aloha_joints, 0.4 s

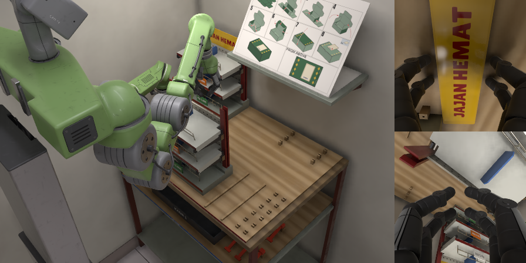R joints -28 26 74 20 115 155 13, 556 58 1206, 6 6 -100, -63 77 1, 13, tips 19 -14 146, 18 14 146, -18 14 147, -18 -15 146. L joints 19 33 18 31 149 99 -44, 599 375 874, 0 0 -100, 100 9 0, 84, tips 18 50 147, 18 -50 147, -18 -50 147, -18 50 147. Torso joints 833. Base. Camera -261 -879 2062, 48 59 -64, 74 -67 -6
[0.329, 0.583, 0.313, 0.549, 2.607, 1.734, -0.771, 0.67, 0.018, 0.050, 0.147, 0.018, -0.050, 0.147, -0.018, -0.050, 0.147, -0.018, 0.050, 0.147, -0.481, 0.462, 1.294, 0.343, 2.012, 2.710, 0.222, 0.10, 0.019, -0.014, 0.146, 0.018, 0.014, 0.146, -0.018, 0.014, 0.147, -0.018, -0.015, 0.146, 0.833, 0.000, 0.000, 0.000]

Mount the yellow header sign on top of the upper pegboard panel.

[0.331, 0.600, 0.288, 0.538, 2.620, 1.707, -0.761, 0.67, 0.018, 0.050, 0.147, 0.018, -0.050, 0.147, -0.018, -0.050, 0.147, -0.018, 0.050, 0.147, -0.481, 0.469, 1.286, 0.343, 2.014, 2.708, 0.224, 0.11, 0.019, -0.014, 0.146, 0.018, 0.014, 0.146, -0.018, 0.014, 0.147, -0.018, -0.015, 0.146, 0.833, 0.000, 0.000, 0.000]
